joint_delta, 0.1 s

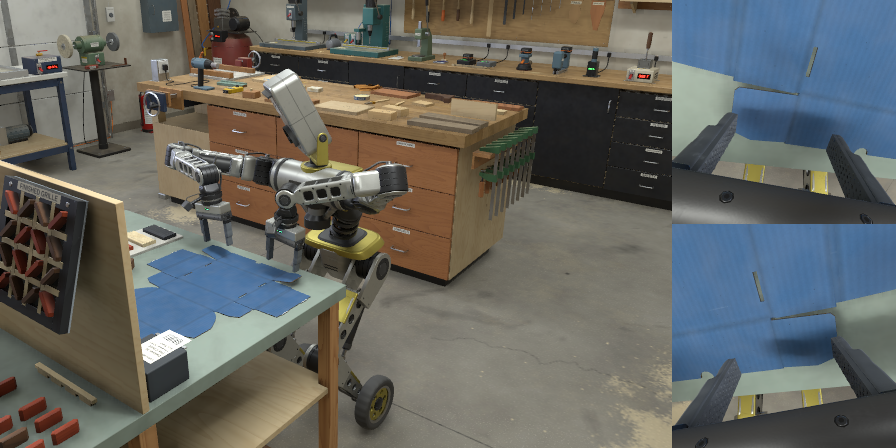R joints 107 46 -94 118 -73 85 -110, 371 -131 859, 0 13 -99, 2 -99 -13, 90. L joints 129 43 -120 119 -63 70 -114, 367 136 859, 0 -12 -99, 2 -99 12, 89. Torso joints 234. Base. Camera 1608 1257 1650, -74 -56 -37, -60 80 1

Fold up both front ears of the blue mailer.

R445601516522505426418500 L461615495526486447427500 B500500500
